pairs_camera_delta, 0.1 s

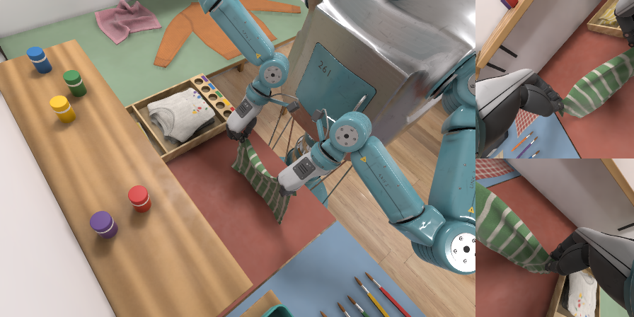R 12 -60 833, 3 44 90, -84 49 -21, 0, tips 16 37 125, 21 50 126, 6 48 126. L 127 72 719, 3 43 90, 85 -49 21, 0, tips 17 -42 124, 21 -52 126, 6 -43 124. Base. Camera 866, 11 -51 -85

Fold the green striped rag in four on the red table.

R: position x=-7 y=+11 z=+12 rotation rx=-0.7 ry=-0.8 rz=+0.3 thumb thumb_x=+3 thumb_y=+33 thumb_z=-15 index index_x=-2 index_y=-21 index_z=-10 middle middle_x=-1 middle_y=-10 middle_z=-6 | L: position x=-5 y=+11 z=+12 rotation rx=-0.7 ry=-1.2 rz=+0.4 thumb thumb_x=+1 thumb_y=-26 thumb_z=-13 index index_x=-2 index_y=+21 index_z=-10 middle middle_x=-1 middle_y=+7 middle_z=-4 | base forward=+0 left=+0 turn_left=+0.0
